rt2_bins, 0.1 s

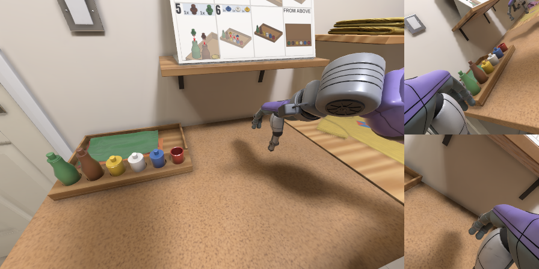R 485 -298 123, 13 -2 -99, 98 -14 13, 77, tips 15 1 125, 24 93 126, 7 93 125, -10 40 66. L 414 389 98, 24 -24 -94, -66 67 -35, 51, tips 15 -14 124, 21 -80 125, 4 -80 125, -13 -81 122. Base. Head -17 36. Camera 214 -26 370, 77 -24 -59, -29 -96 0

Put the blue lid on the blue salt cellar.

0 125 115 128 128 127 127 30 128 126 128 128 129 128 128 130 128 128 128 128 128 128 128 128 128 128 119 128 128 128 128 128 128 128 128 128 128 128 128 128 128 128 128 128
